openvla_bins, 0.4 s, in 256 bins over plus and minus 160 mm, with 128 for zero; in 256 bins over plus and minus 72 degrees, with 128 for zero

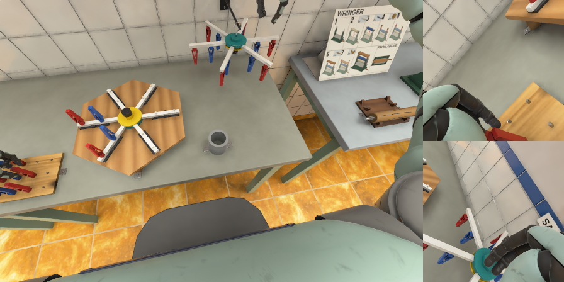R 153 -337 455, -2 47 88, -71 -62 32, 26, tips 13 20 105, 18 59 105, 3 59 105. L -609 88 527, -2 48 88, 19 86 -47, 12, tips 12 -22 105, 13 -57 105, 5 -36 62. Base. Camera 588, 2 -48 -88

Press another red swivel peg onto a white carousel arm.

128 128 128 128 128 128 82 128 128 128 128 128 128 128 128 128 128 128 128 128 128 128 0 128 122 128 128 134 128 128 128 128 128 128 128
